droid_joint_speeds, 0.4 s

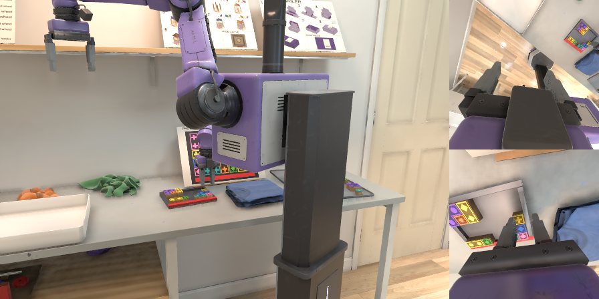R joints 73 36 82 96 48 87 59, 481 -120 59, 1 0 -100, -36 -93 0, 34. L joints 159 -16 -48 83 63 -114 -6, 443 409 539, 0 0 -100, 0 -100 0, 94. Torso joints 830. Base. Camera -539 753 526, 70 -67 -23, -69 -72 0

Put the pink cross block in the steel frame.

[-0.01, 0.76, 0.06, 0.50, 0.01, 0.01, 0.13, 0.63, -0.01, 0.01, 0.00, 0.00, 0.00, 0.00, 0.00, 0.00, 0.000, 0.000, 0.000, 0.000]
